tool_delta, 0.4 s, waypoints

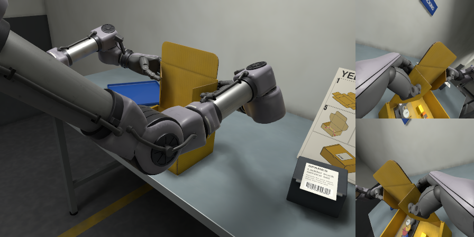R 95 323 773, -82 35 45, 47 -3 88, 26, tips 15 31 122, 23 70 124, 5 73 124, -13 73 122, -34 73 109. L -39 323 895, 51 36 -78, -84 2 -54, 25, tips 16 -32 122, 23 -70 124, 5 -73 124, -13 -73 122, -34 -73 110. Base. Camera 1317, 2 47 88, 100 -4 0

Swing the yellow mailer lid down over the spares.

R504513510491501503487t501507499i500493500m500495500r500492500l501494500 L504487511509501497483t501490498i499510499m500507499r500508500l502507500 B500500500
